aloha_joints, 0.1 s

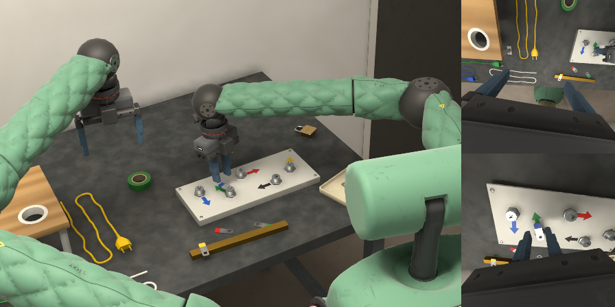R joints 94 13 -96 78 98 -90 36, 844 105 872, -8 -5 -100, 48 -88 0, 28. L joints 120 57 -105 101 108 -97 43, 753 368 1097, 0 0 -100, 0 -100 0, 110. Torso joints 531. Camera -665 493 2046, 78 -22 -58, -30 -95 -6
[2.102, 0.993, -1.831, 1.763, 1.879, -1.698, 0.752, 1.00, 1.646, 0.221, -1.669, 1.359, 1.709, -1.576, 0.626, 0.25, 0.531]

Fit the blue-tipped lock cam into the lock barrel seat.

[2.102, 0.993, -1.831, 1.764, 1.879, -1.699, 0.753, 1.00, 1.640, 0.222, -1.670, 1.360, 1.703, -1.573, 0.622, 0.25, 0.531]
